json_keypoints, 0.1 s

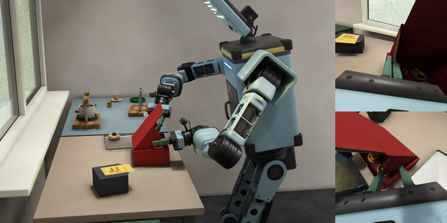R 444 -63 113, 29 63 -72, 91 -41 0, 44. L 438 132 105, 99 5 -14, 5 -100 -2, 2. Base. Camera 453 1843 703, -4 -97 -26, -100 4 0
{"right": {"points": [408.6, -139.1, 199.3, 414.7, -49.8, 113.3, 472.7, -76.2, 113.6]}, "left": {"points": [319.5, 126.2, 122.1, 438.6, 121.3, 105.0, 437.6, 143.2, 105.4]}, "base": [0.0, 0.0, 0.000]}

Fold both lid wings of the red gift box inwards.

{"right": {"points": [410.3, -150.4, 204.9, 416.4, -62.2, 117.9, 474.6, -87.8, 119.2]}, "left": {"points": [323.0, 126.4, 117.9, 439.9, 121.2, 89.7, 439.2, 141.2, 90.1]}}
